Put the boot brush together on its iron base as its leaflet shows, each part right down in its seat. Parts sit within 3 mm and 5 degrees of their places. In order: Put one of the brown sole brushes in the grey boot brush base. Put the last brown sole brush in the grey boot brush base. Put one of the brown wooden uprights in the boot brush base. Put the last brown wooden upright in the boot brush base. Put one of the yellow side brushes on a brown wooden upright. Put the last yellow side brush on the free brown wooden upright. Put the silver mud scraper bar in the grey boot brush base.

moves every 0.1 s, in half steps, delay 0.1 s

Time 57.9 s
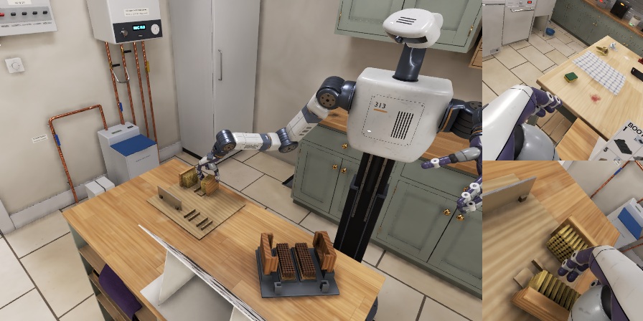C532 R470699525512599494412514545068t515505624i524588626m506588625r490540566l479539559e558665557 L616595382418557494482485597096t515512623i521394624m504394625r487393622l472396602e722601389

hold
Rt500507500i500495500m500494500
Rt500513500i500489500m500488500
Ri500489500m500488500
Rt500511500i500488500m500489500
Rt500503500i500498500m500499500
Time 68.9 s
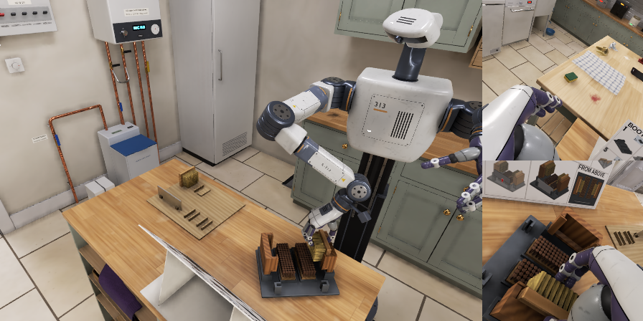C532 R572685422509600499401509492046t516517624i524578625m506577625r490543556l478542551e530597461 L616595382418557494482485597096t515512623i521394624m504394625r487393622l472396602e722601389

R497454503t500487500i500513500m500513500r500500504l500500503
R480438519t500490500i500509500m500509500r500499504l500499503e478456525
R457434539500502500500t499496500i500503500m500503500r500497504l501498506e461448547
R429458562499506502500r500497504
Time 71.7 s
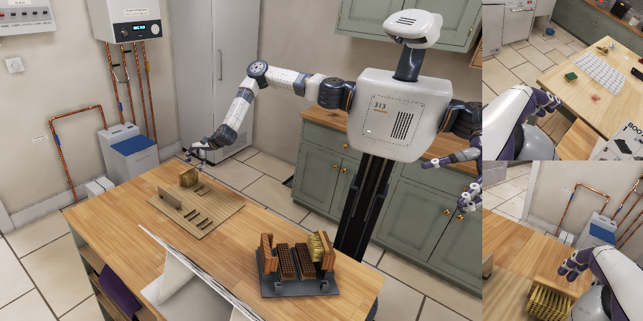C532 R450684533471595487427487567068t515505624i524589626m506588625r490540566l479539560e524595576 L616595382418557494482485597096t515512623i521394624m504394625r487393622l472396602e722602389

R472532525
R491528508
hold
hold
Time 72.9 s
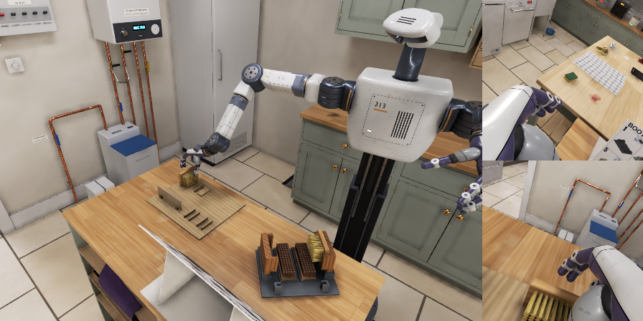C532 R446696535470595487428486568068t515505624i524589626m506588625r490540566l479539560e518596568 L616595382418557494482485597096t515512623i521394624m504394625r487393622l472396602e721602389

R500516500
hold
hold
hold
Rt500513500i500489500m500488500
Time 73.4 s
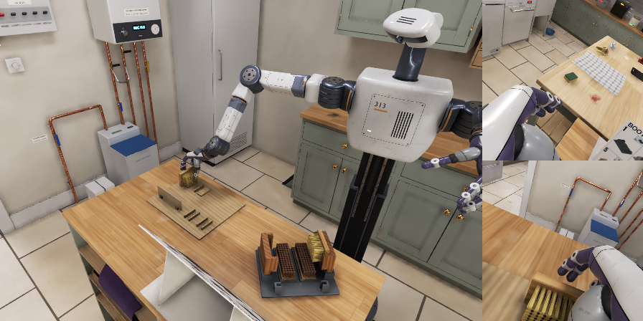C532 R446699535470595487428486568068t515505624i524589626m506588625r490540566l479539560e516596565 L616595382418557494482485597096t515512623i521394624m504394625r487393622l472396602e721602389

hold
Rt500512500i500489500m500488500
Rt500504500
Rt500497500i500494500m500495500
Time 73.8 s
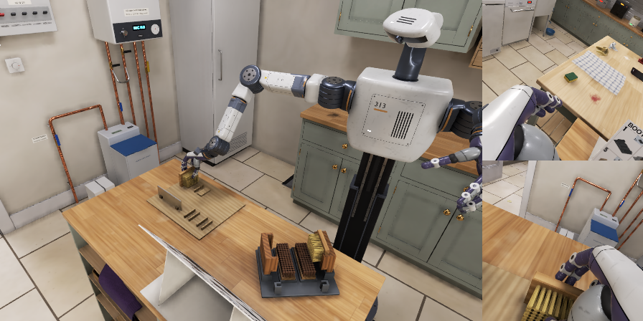C532 R446699535470595487428486568045t515517624i524577626m506577625r490540566l479539560e516596565 L616595382418557494482485597096t515512623i521394624m504394625r487393622l472396602e721602389

Rt501503499i500497499m500497499
Rt501517497i499493499m500493498r500500498l500500498
Rt502530493i498489497m500489496r500500497
R500486500t503532492i498487497m500487496l501500497
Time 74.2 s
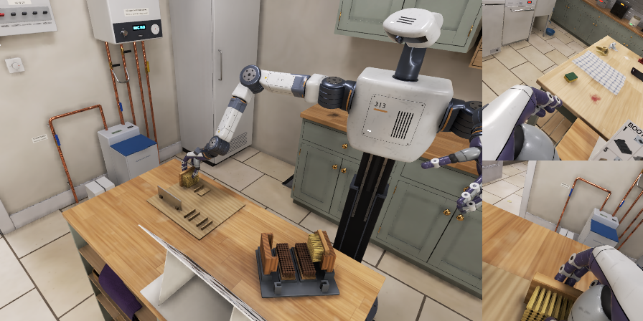C532 R446699536470595487428486568042t515517624i524574625m506574625r490540565l479539559e516596565 L616595382418557494482485597096t515512623i521394624m504394625r487393622l472396602e721602389

R502464501t503531491i499484496m500484495r500500497
R510440488t503530492i499484497r500500497l501500498e524484538
R526424470500498500500t502528493i499485497m499485496l500500498e528482540 Le500496500
R544428442500494500500t502526493i498487497m499487496r500500497l500500498
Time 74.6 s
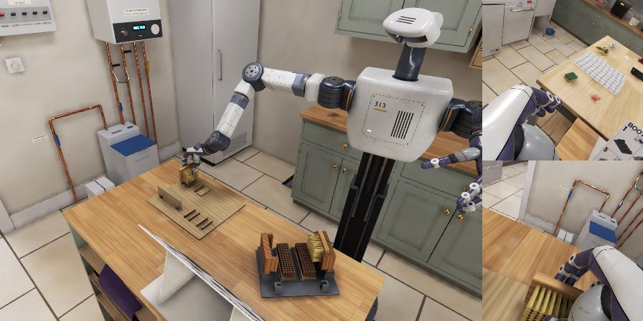C532 R448689533471595487427487568040t515518624i524573625m507574625r490540561l479540556e520594571 L616595382418557494482485597096t515512623i521394624m504394625r487393622l472396602e722601389

R564448419502490499500t502523495i499489498m499489497l500500498
R573468401501486496500t502520496i499491499m500491498r500501497l500501498
R577478394502480494500t501518497i499492499l500501498
R579478396504478495500t501516497i499492499m500492498l500501498
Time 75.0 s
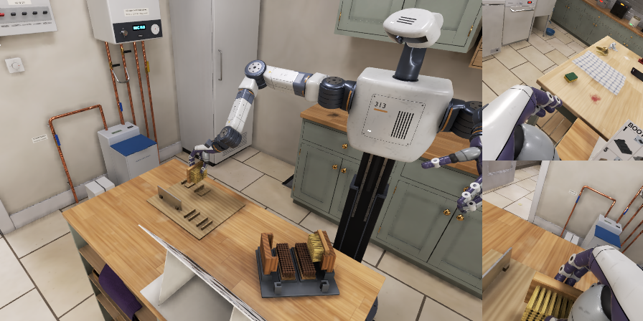C532 R462681515474595486421487560041t515518624i524574626m507574625r490541558l479540553e520593571 L616595382418557494482485597096t515512623i521394624m504394625r487393622l472396602e722601389

R581476397504476495500t501515498i499493499m499493498r500501498l500501498
R580478399504476495500t501514498
R579478394504476495500t501515497r499501499l500501499
R577478396503476497500t501516497r499502499
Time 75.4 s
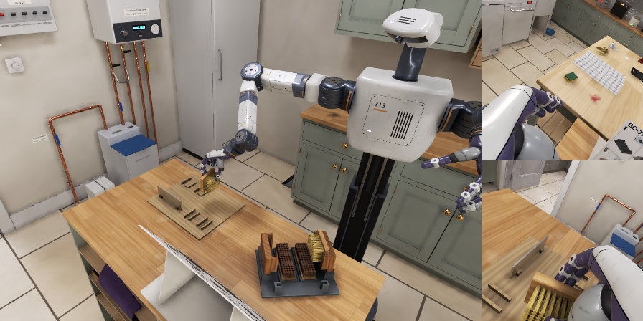C532 R477676497478596485413488548041t515517625i523574626m506574625r490541556l478541551e517595566 L616595382418557494482485597096t515512623i521394624m504394625r487393622l472396602e722601389

R579476394503476497500
R578476398506476495500t501518496i500492498m500492497
R578476398506476495500t501519496i500491498m500491497e467508409
R578476398505476497500e469500401
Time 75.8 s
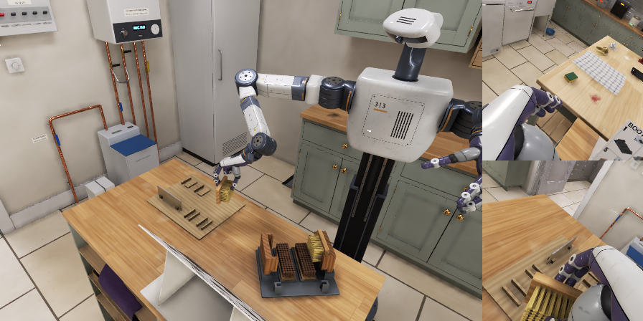C532 R495671473484598485405489530041t515518624i524574625m506574625r490543556l478542551e509598548 L616595382418557494482485597096t515512623i521394624m504394625r487393622l472396602e722601389

R579476394503476497500t501521496m500490498e476504393
R579478396506476495500t501522495i499490498e482508390
R579478396506476495500m500490497e490506386
R579474396505476497500t502521495e495496384
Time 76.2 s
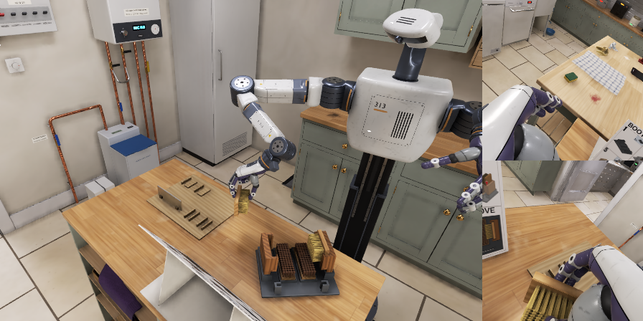C532 R509667455488598486402491516041t514518624i524574625m506574626r490543556l478542551e505599532 L616595382418557494482485597096t515512623i521394624m504394625r487393622l472396602e722601389

R581476397505478497500
R578476398504480499500t502520496i499491498
R581474395502482499500
R574488405502488499500e529502390
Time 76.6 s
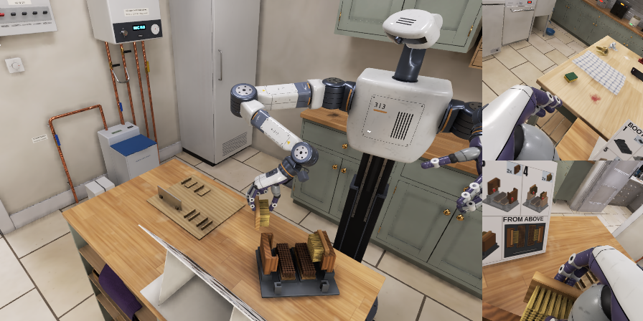C532 R525662434491599487400491501041t515518624i524574625m506574625r490543556l478542551e506599507 L616595382418557494482485597096t515512623i521394624m504394625r487393622l472396602e721602389

R564508419501494498500e533508401
R544528444e530512428
R523540473500498500500
R506534493
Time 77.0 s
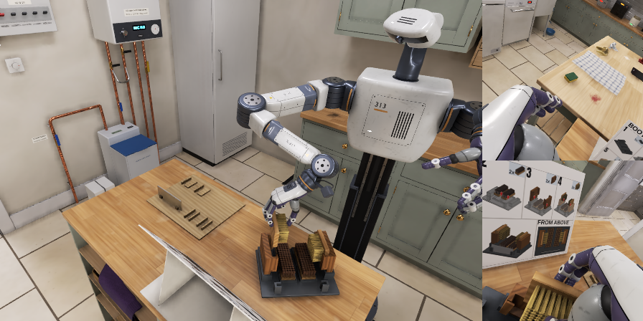C532 R537666419492599488400492496041t515518624i524574625m506574625r490543556l478542551e513601486 L616595382418557494482485597096t515512623i521394624m504394625r487393622l472396602e722601389

R499518502
R498504501
hold
hold
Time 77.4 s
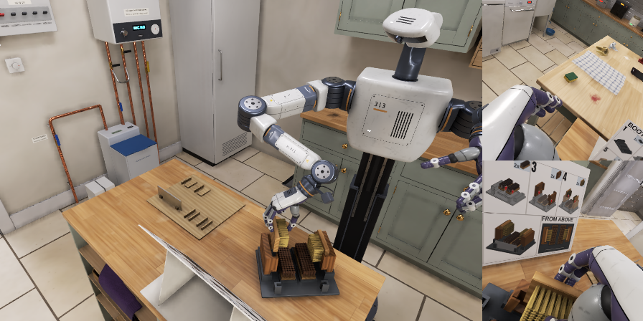C532 R536668419492599488400492496041t515518624i524574625m506574625r490543556l478542551e513602486 L615595382418557494482485597096t515512623i521394624m504394625r487393622l472396602e722601389

hold
R498502499502498501500
R498504499503496503500
R498508499501496502500
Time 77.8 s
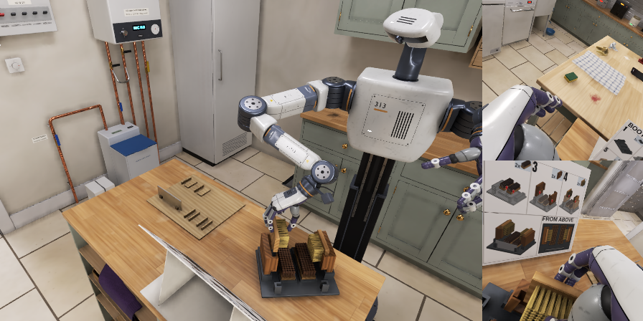C532 R536669419492599489400492495041t515518624i524574625m506574625r490543556l478542551e513602486 L616595382418557494482485597096t515512623i521394624m504394625r487393622l472396602e722601389

R500510500
R500512500
R500512500
R496510499
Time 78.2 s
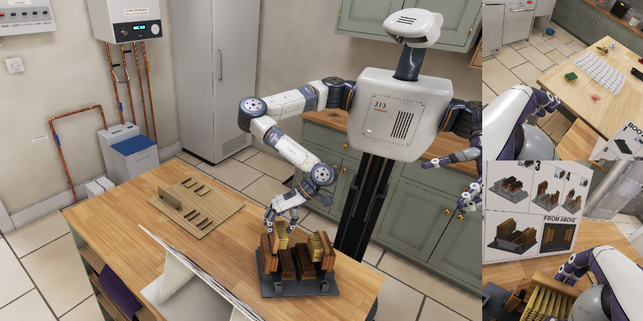C532 R536671419491599489401491494041t515518624i524574625m506574625r490543556l478542551e513604486 L616595382418557494482485597096t515512623i521394624m504394625r487393622l472396602e722601389

R492506500
R493502496
R498502491
R501500488498500499500
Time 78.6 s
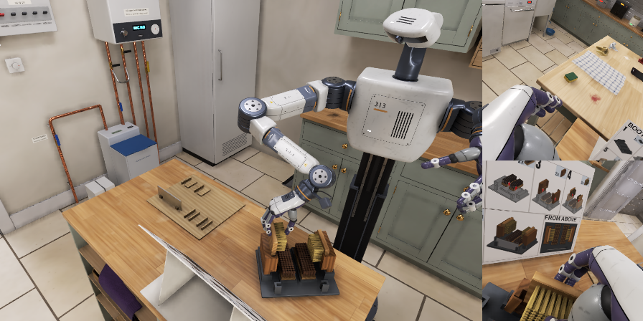C532 R535672418492599489401491494041t515518624i524574625m506574625r490543556l478542551e513604485 L616595382418557494482485597096t515512623i521394624m504394625r487393622l472396602e722601389

R501500488
R500502494494500500500
R501504502490500499500
R499506510487500500500t502521496
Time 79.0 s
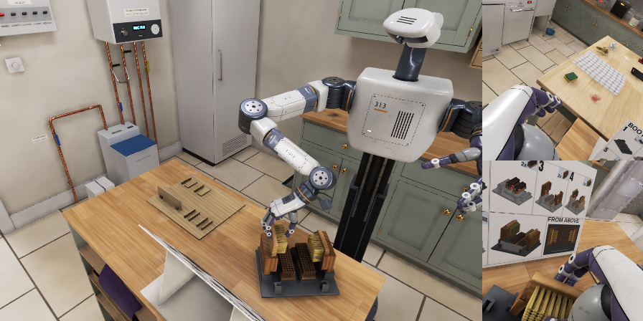C532 R535672416492599486401491494041t515518624i524574625m506574625r490543556l478542551e513604485 L616595382418557494482485597096t515512623i521394624m504394625r487393622l472396602e722601389

R499506510487500500500
R499508510488500499500
R500508508488500499500
R500508506492500500500
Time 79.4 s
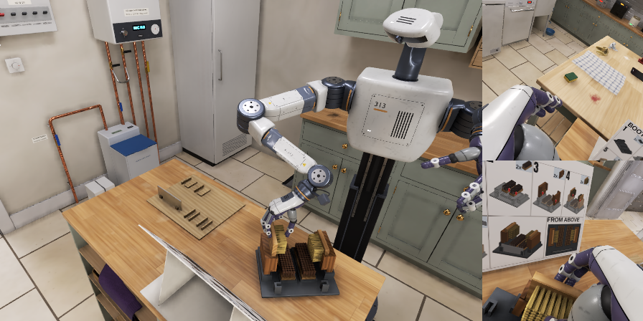C532 R535674418492597478401491495041t515518624i524574625m506574625r490543556l478542551e512606489 L616595382418557494482485597096t515512623i521394624m504394625r487393622l472396602e722601389

R500508506494500500500
R500510506494498500500
R500512506494500500500
R499512504496500499500
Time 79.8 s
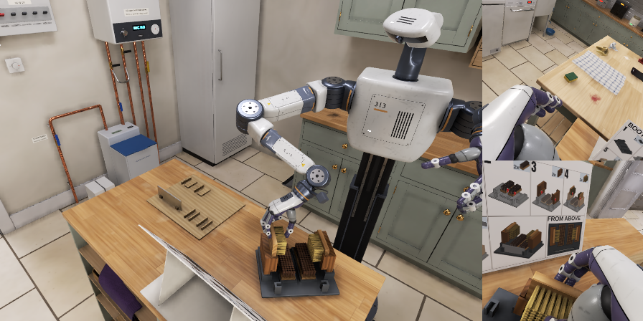C532 R535676419492596473401491495041t515518624i524574625m506574625r490543556l478542551e511608491 L616595382418557494482485597096t515512623i521394624m504394625r487393622l472396602e722601389

R499512502e500500500
R500512500e501498496
R500512500
R500512500
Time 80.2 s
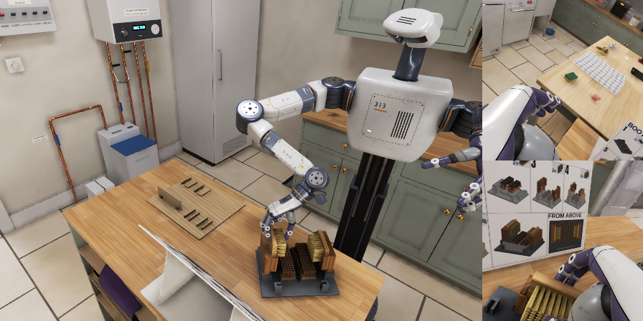C532 R535679419493596472401491495041t515518624i524574625m506574625r490543556l478542551e511608492 L616595382418557494482485597096t515512623i521394624m504394625r487393622l472396602e722601389

R500512500
R500512500
R500512500
R502512501
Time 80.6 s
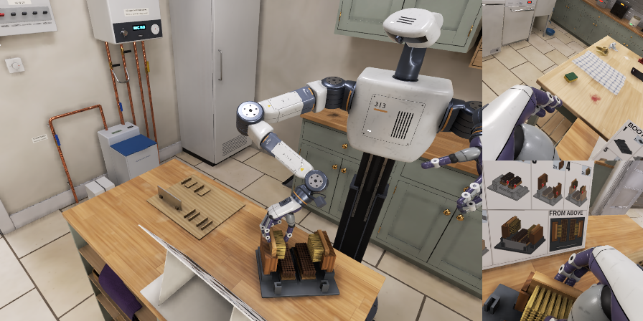C532 R535681419493596472401491495041t515518624i524574625m506574625r490543556l478542551e511609491 L616595382418557494482485597096t515512623i521394624m504394625r487393622l472396602e722601389

R502512501
R500510500
R500510500
R500512500
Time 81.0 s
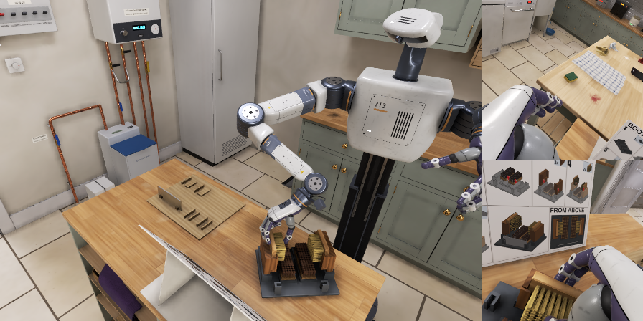C532 R535683419493596472401491495041t515518624i524574625m506574625r490543556l478542551e512611491 L616595382418557494482485597096t515512623i521394624m504394625r487393622l472396602e722601389

R502512501
R499512502
R499512502
R500512500
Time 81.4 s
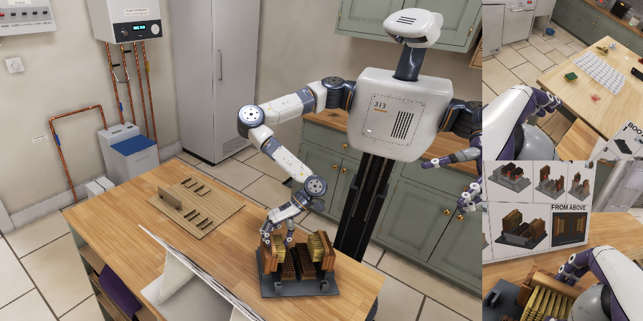C532 R535686419493596472401491495041t515517624i524573625m506573625r490543556l478542551e512612491 L616595382418557494482485597096t515512623i521394624m504394625r487393622l472396602e722601389

R500516500t501522495
R498500499
hold
Rt501523495i499491499
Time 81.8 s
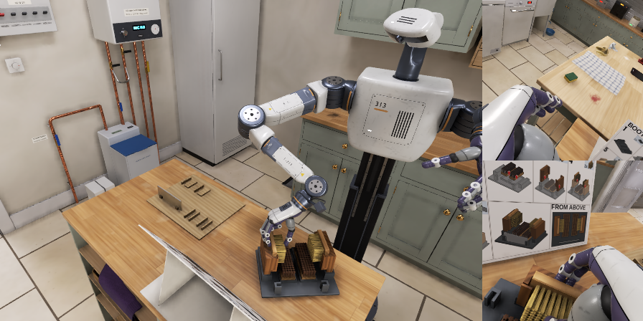C532 R536686420493596472401491495041t515518624i524574625m507574625r490543556l478542551e512613491 L616595382418557494482485597096t515512623i521394624m504394625r487393622l472396602e722601389

hold
hold
hold
R492500500499500496500
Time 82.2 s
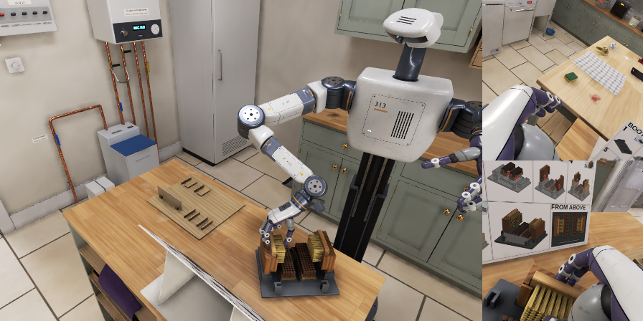C532 R535686419493596472401491495041t515518624i524574625m506574625r490543556l478542551e512613491 L616595382418557494482485597096t515512623i521394624m504394625r487393622l472396602e722601389

R488500499500500492500t501521495
R494500500501500496500
R504502501501500504500
R506502500
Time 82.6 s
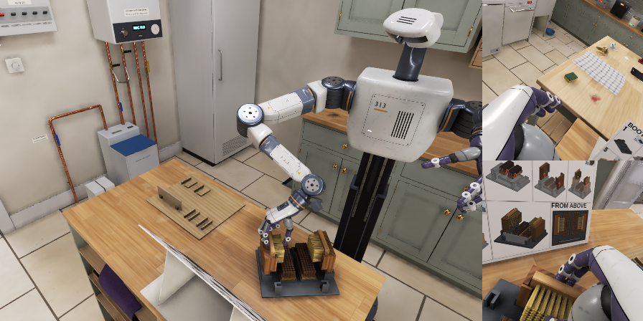C532 R535685419495596472400493495041t516518624i524574625m506574625r490543556l478542551e512612493 L616595382418557494482485597096t515512623i521394624m504394625r487393622l472396602e722601389

hold
hold
Rt500520496i499491498m499491498
hold
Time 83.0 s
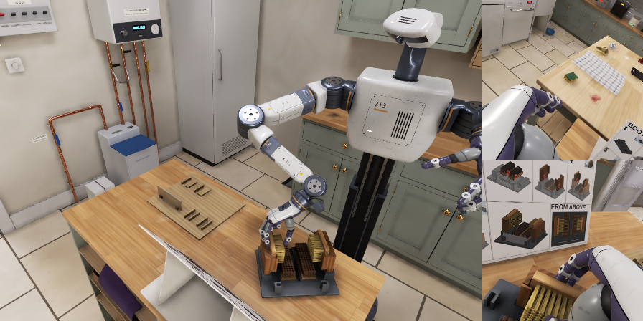C532 R535685419493596472400492495041t515518624i524574625m506574625r490543556l478542551e512613492 L616595382418557494482485597096t515512623i521394624m504394625r487393622l472396602e722601389

Rt500510498i500496499m500495499
Rt501500500i500500501m501500500
R500498500t500498500i500502500m501502500
R500496500t500496500i500504500m500504500
R498484499t500492500i500511500m500510500r500499502l500499501
R498464499t500492500i500509500r501497503l500500503
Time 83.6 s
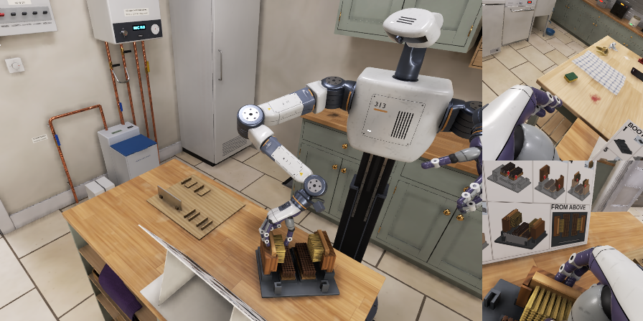C532 R535685419493596472400492495047t515514624i524577625m507577625r490543556l478542551e512613491 L616595382418557494482485597096t515512623i521394624m504394625r487393622l472396602e722601389

R485444510t500495500m500506500r500498506l500499504e486466521
R462436530502498501500t500499500r500499504l501498506e474456553
R432452553506492500500t500501500r500500503e467454590
R409484569510488501500r500500502l500499502e471466612
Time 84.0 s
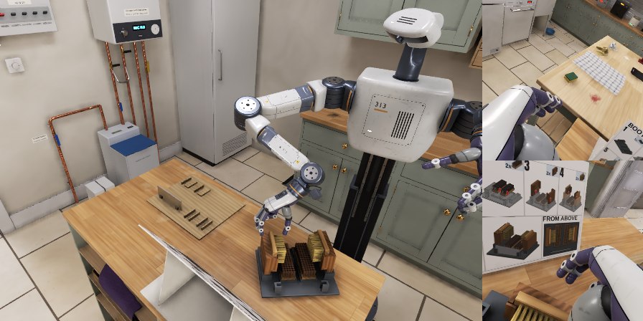C532 R528673425494596473401492493061t515508624i524585626m507584625r490540561l478539557e507605502 L616595382418557494482485597096t515512623i521394624m504394625r487393622l472396602e722601389

R395510579513482504500r500500502l500500502e478470623
R390520582517476507500r500500502
R393520581517474513500r500500502
R395520581515474519500r500500502l501500501
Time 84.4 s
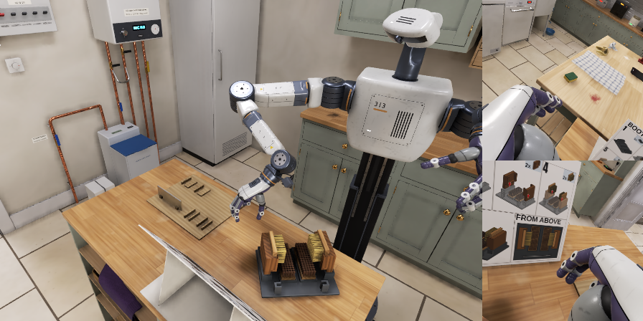C532 R509676439494598481403490479060t515509624i524585626m507584625r490540564l478539559e505600520 L615595382418557494482485597096t515512623i521394624m504394625r487393622l472396602e722601389

R394520583515474521500r500500502
R391520585513474519500
R390520582514474515500
R392522583517472511500
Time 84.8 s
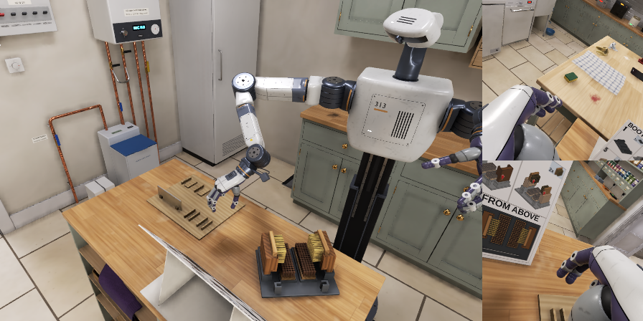C532 R487680456483598489410480460060t515509624i524585626m507584625r490540566l479539559e507599542 L616595382418557494482485597096t515512623i521394624m504394625r487393622l472396602e722601389

R392520583523472507500
R391518580529474502500
R389518578531474501500
R392520576533474501500
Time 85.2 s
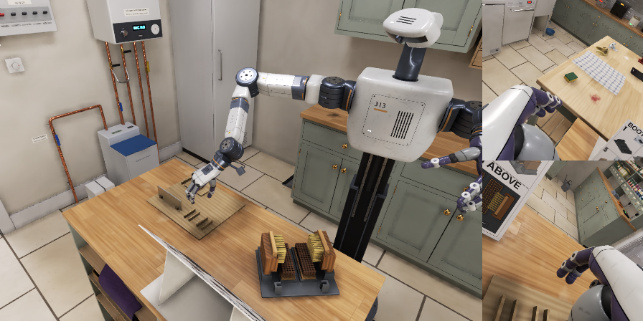C532 R465684473481598503420486441060t515509624i524585626m507584625r490540566l479539559e511597555 L616595382418557494482485597096t515512623i521394624m504394625r487393622l472396602e722601389

R391520578532476503500
R391520580529478507500
R398520578521480506500e491500481
R404522576515486506500e487500475
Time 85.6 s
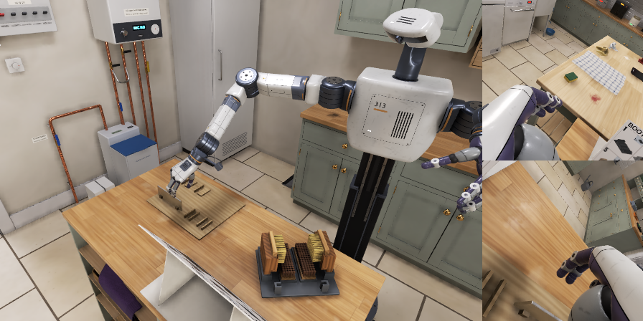C532 R440689492476595521432499426060t515509624i524585626m507584625r490540566l479539559e511597554 L616595382418557494482485597096t515512623i521394624m504394625r487393622l472396602e722601389

R422524558507492506500e491508472
R452534534
R478534517
R493518504
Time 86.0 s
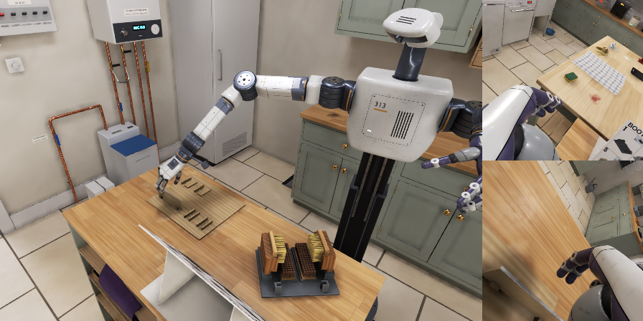C532 R429694500473594523435500424060t515509624i524585626m507584625r490540566l479539559e509599549 L616595382418557494482485597096t515512623i521394624m504394625r487393622l472396602e722601389

hold
hold
R502514501t500506500i500494500m500494500
R502528501t500512500i500488500m500488500
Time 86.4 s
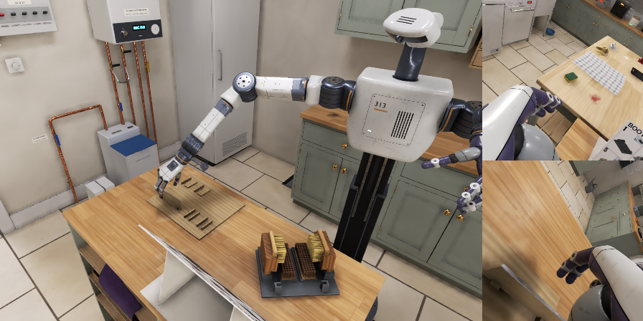C532 R429695500473594523435500424060t515509624i524585626m507584625r490540566l479539559e509600548 L616595382418557494482485597096t515512623i521394624m504394625r487393622l472396602e722601389

R502538501502498501500t500512500i500488500m500488500
R500536500t500511500m500493500
R500532500t500506499i499496499m500497499
R499524502t500501500i500497500m500497500
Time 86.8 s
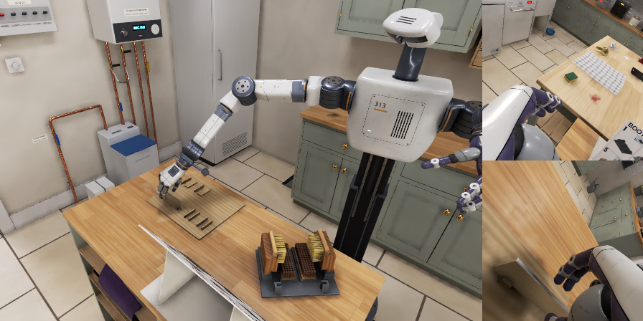C532 R429703501472593523436500423033t515523624i524572625m507572625r490540566l479539559e508603543 L616595382418557494482485597096t515512623i521394624m504394625r487393622l472396602e722601389

R502514501t500503500i499497500
Rt501513497i499492498m499493498r500500498l500500498
Rt500504500i500498500m500498500r500500501l500499500
Rt499498501i501501501m500501501r500500501
